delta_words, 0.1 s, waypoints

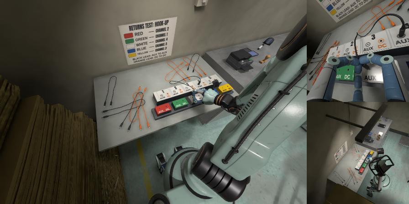R 259 534 410, -58 46 67, 61 79 -2, 0, tips 0 -2 132, 10 6 133, -7 5 132. Base. Camera 1503, 0 85 53, 100 0 0

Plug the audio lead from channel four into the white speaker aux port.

R right 7 near 5 tipnear 1 cw 1 tipleft 1t500505497i493496495m505496496
